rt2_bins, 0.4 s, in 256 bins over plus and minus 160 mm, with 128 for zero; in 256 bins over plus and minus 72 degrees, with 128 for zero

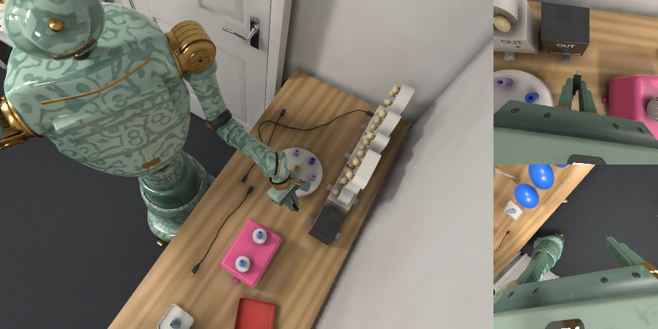R 470 -544 468, 0 0 -100, 0 -100 0, 110. L 453 355 101, 48 15 -87, 32 -95 2, 13. Base. Camera 646 96 1102, -37 17 -91, 47 88 -2

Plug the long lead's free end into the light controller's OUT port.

0 128 128 128 128 128 128 0 156 155 102 128 128 145 255 128 128 128
